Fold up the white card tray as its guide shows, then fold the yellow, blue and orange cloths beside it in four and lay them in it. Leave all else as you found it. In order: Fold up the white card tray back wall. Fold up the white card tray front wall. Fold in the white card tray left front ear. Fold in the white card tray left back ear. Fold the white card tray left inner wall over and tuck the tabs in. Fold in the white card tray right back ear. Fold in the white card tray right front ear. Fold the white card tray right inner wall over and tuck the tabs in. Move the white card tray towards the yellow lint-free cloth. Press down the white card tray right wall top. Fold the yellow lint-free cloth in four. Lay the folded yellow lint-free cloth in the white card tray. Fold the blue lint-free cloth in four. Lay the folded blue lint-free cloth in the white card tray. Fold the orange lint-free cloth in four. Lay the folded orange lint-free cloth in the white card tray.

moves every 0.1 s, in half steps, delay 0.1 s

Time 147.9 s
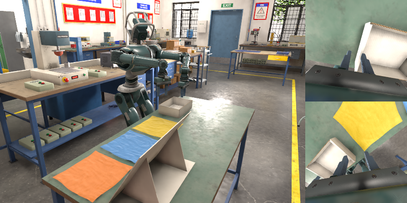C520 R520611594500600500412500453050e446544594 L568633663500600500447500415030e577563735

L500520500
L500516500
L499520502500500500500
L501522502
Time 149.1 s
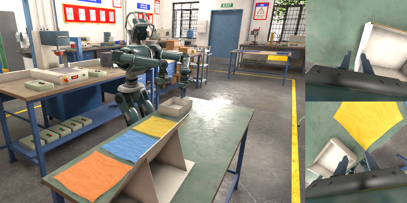C520 R522611596500600500409500458050e446544594 L567635663499600499446499416031e577565735

R527508537500522500500 L511478513500530500500
R528508535500524500500 L514488516500538500500e508486517
R528510535502524501500 L516492517500538500503
R528510535502522501500 L514490516500538500500
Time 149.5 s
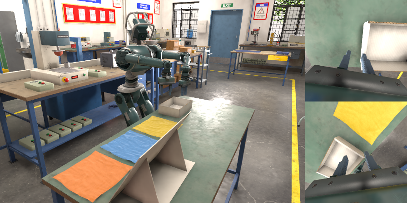C520 R528613604500600499403499474050e454544595 L570631666500600500429500429036e579562738

R528508535500522500500e538492507 L514490516500538500500
R528508535500524500500e535488508 L516490517500538500500
R528510535501524498500 L516492517500538500503
R528510533500522500500 L516492517500538500500
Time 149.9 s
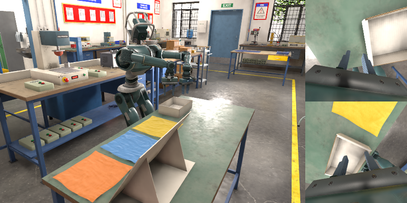C520 R534615611499600500400499491050e461542596 L573629669500600500412500452039e580560742

R528510535500522500500 L514490516500538500500
R528510535500524500500 L513490518500538500500
R528508535500524500500 L513492518500538500504
R528508535500522500500 L516492517500538500500
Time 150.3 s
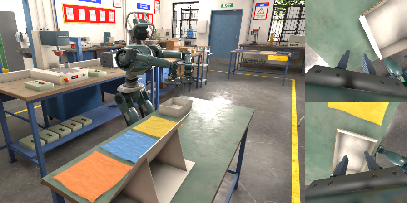C520 R540617618499600500400499508050e469542598 L576627673500600500402500479042e582559746

R528510535501522498500 L516492517500536500500
R528510533501522498500 L514490516500538500500e503486518
R528508533500522500500 L514490516500538500504
R528508535500524500500 L514490516500538500500
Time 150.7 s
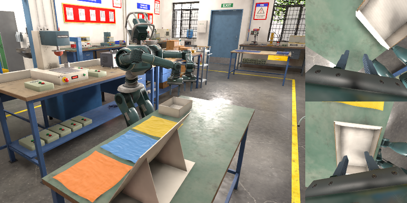C520 R546619626500600500403500525050e477543601 L579625677500600500400500507046e583558750

R528510535500524500500e538492521 L515492519500538500500
R528510535500522500500e538496521 L516492517500538500500
R528508535500522500500e536502521 L514490516500538500503
R528510535500524500500e532506519 L514490516500536500500
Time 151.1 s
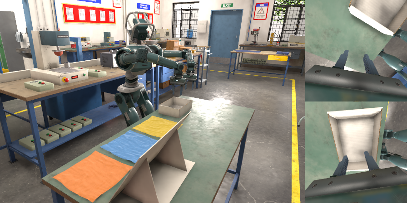C520 R552621633500600500409500541050e485542605 L583623680500600500406500534050e583557754

R526508532501522498500e531502521 L514492516500534500500
R517504519501514498500 L509496511500522500500
R507502506500504500500
R500500500
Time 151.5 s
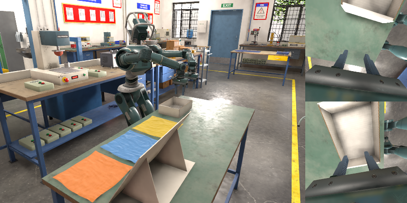C520 R557623639500600500415500553050e492543609 L585621683500600500415500552050e584556757

hold
hold
B500499500
B500496500
B500493500
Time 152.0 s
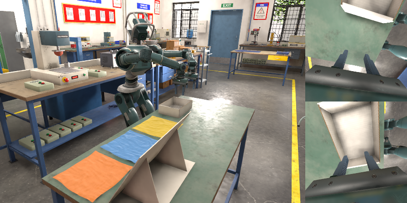C520 R556623639500600500415500552050e492543609 L585621683500600500415500552050e584556757

B500489500
B500487500
B500484500
B501481500
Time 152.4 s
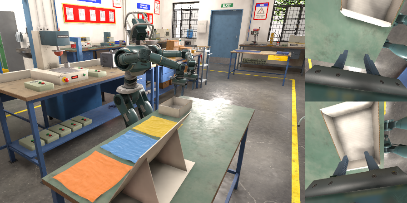C520 R554623635500600500415500552050e489543605 L583622679500600500415500552050e582556753

B501478500
B500476500
B500474500
B501471500
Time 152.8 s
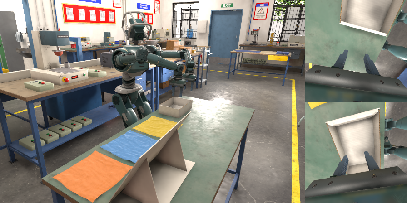C520 R550623627500600500415500552050e485543598 L578622671500600500415500552050e577556746

B501469500
B500467500
B500466500
B501464500
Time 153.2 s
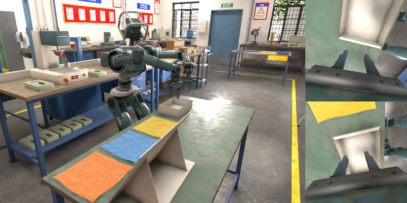C520 R543623616500600500415500552050e478543586 L572622660500600500415500552050e570556734

L500500500 B501463500
B501462500
B500461499
B500460499
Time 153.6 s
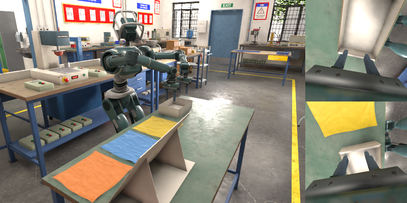C520 R535623602500600500415500552050e470543573 L563622647500600500415500552050e562556721

B501460500
B501460500
B501460500
B501460500
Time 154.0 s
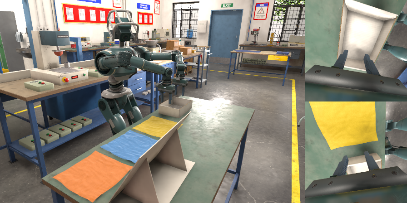C520 R526623588500600500415500552050e461543558 L555621632500600500415500552050e554556706

B501460500
B500461500
B500462500
B501464500
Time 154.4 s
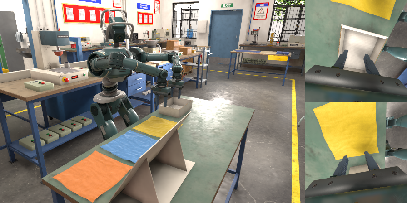C520 R517623573500600500415500552050e452543543 L546622617500600500415500552050e545556691

B501465500
B501467500
B500469500
B500471500
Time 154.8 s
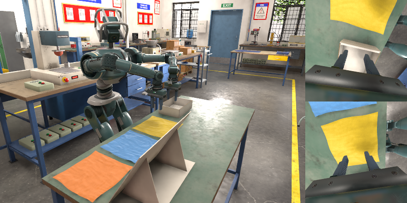C520 R510623560500600500415500552050e445543530 L538622604500600500415500552050e537556678

B500472500
B501475500
B501477500
B501480500
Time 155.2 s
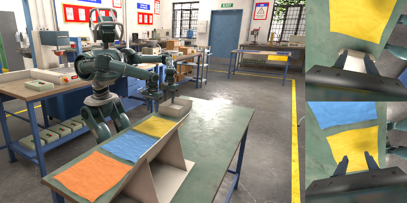C520 R503623549500600500415500552050e439543520 L532621594500600500415500552050e531556668

B500483500
B500486500
B500488500
B500491500
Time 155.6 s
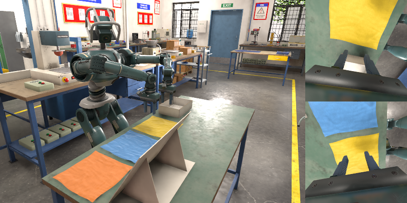C520 R499623543500600500415500552050e435543513 L528621587500600500415500552050e527556661

B500495500
B500498500
hold
hold
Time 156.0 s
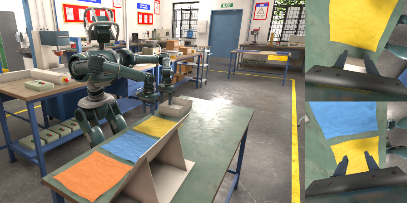C520 R498623541500600500415500552050e433543511 L527621585500600500415500552050e526556659

hold
R501528498 L501528498
R502556494500502500500 L503556497500502500500
R504568493 L503570497
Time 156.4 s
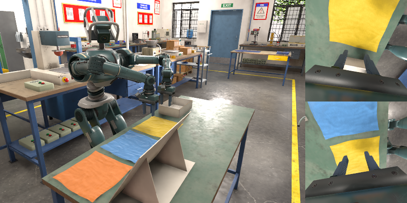C520 R498626541500600500415500552050e434544511 L527625585500600500415500552050e526557659

R504566493 L504566495500502500500
R502566494500502500500 L501566496
R502566494 L501566496500502500500
R503568497 L501568496e494528490
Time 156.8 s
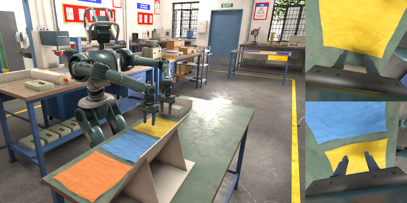C520 R499641539499600500416500554050e436552512 L527640584500600500415500553050e525565656

R501564498 L502566499e494524490
R500544500 L500546500e495522495
R500522500501500498500 L498522499e497512495
R500512500 L500510500
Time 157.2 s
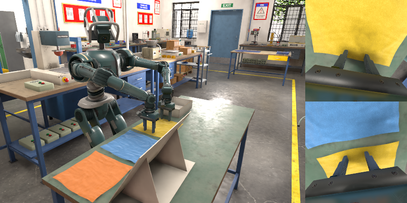C520 R499652539500600500416500554050e439559513 L527651584500600500416500554050e524571654

R500510500 L499510502
R502506501 L500508500
R500502500
hold
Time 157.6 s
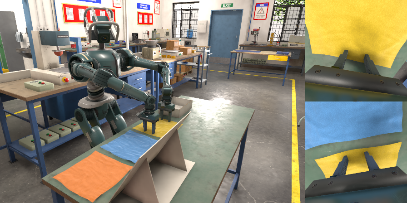C520 R499654539500600500416500554050e439561513 L527653584500600500416500554050e524572654

hold
R500504500 L500504500
R500506500 L500506500
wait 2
R500506500500500500493 L500506500500500500493
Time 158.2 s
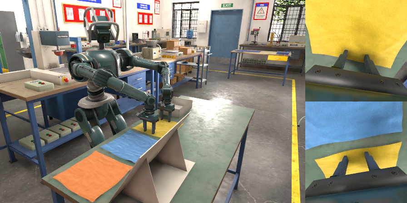C520 R499654539500600500416500554050e439561513 L527653584500600500416500554050e524572654

L500504500
L499504502501500502493
R501504498500500500493
L500504500500500500497
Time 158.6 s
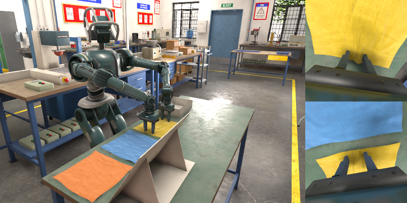C520 R499654539500600500416500554043e439561513 L527653584500600500416500554037e524572654

L500504500500500500500
hold
hold
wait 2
L499504502500500500503
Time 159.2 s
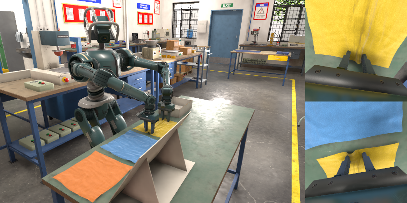C520 R499654539500600500416500554036e439561513 L528653584500600500416500554034e524572654

hold
hold
L502504501501500502497
hold
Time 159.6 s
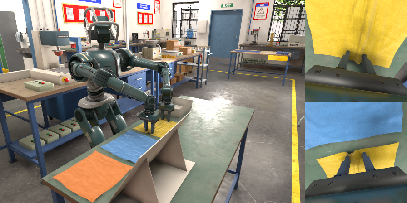C520 R499654539500600500416500554036e439561513 L527653584500600500416501554037e524572654

hold
L499504502500500500500
hold
hold
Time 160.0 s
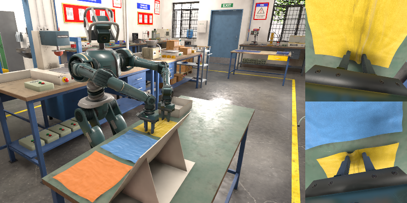C520 R499654539500600500416500554036e439561513 L528653584500600500416500554034e524572654

L500504500500500500503
hold
hold
L500504500502500501497
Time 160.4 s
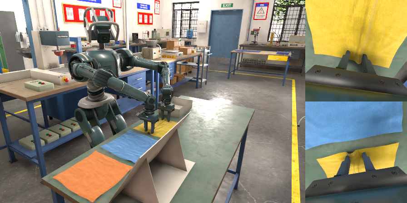C520 R499654539500600500416500554036e439561513 L527653584500600499416501554037e524572654

hold
hold
hold
L499504502499500502500
hold
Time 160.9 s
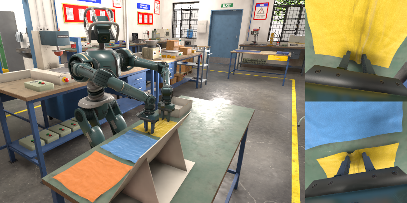C520 R499654539500600500416500554036e439561513 L528653584501600500416500554034e524572653

L500504500500500500503
hold
hold
L500504500499500502497
hold
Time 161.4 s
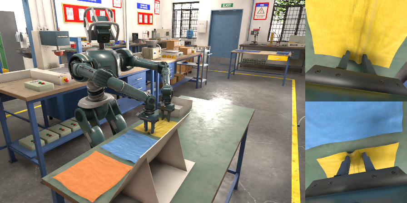C520 R499654539500600500416500554036e439561513 L527653584501600500416501554037e524572654

hold
L500504500502500501509
hold
hold
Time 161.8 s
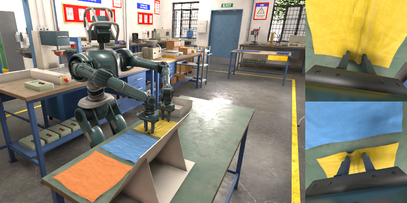C520 R499654539500600500416500554036e439561513 L528653583500600500416500554036e524572654

L499504502
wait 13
R500504500500500500493 L500504500500500500493
hold
R500504500500500500495
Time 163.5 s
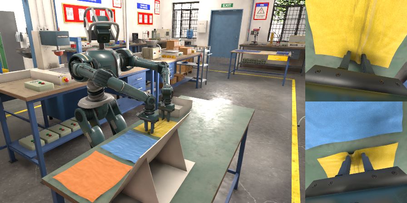C520 R499654539500600500416500554029e439561513 L527653583501600500416501554029e524572654

hold
hold
hold
hold
